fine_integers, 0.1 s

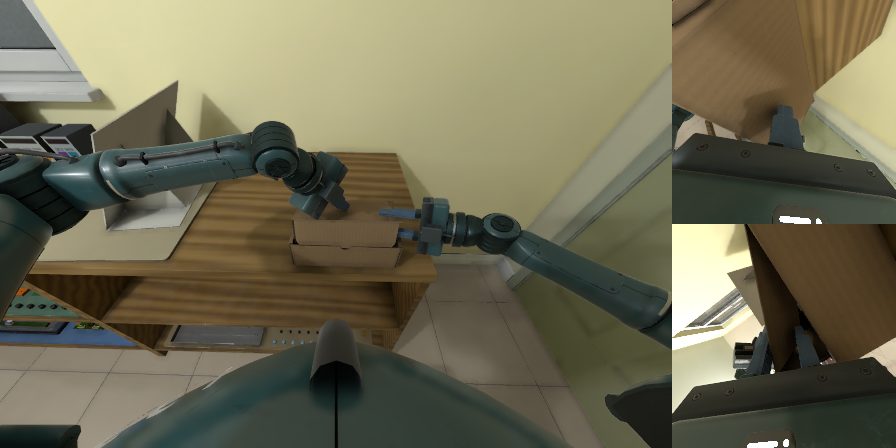R 463 -107 915, 33 93 -16, -37 -3 -93, 30. L 486 -14 942, 37 -49 -79, 60 -52 60, 0. Base. Head 0 45. Camera 111 0 1260, 71 0 -71, 0 -100 0
46314,-10660,91509,-16300,5807,88,3042,48633,-1446,94200,22943,9886,2020,0,0,0,0,6,7864

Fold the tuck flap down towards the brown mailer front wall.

46098,-10800,91207,-16295,5796,49,4033,48473,-1358,93755,22975,9799,1993,48,1,-1,0,-2,7863
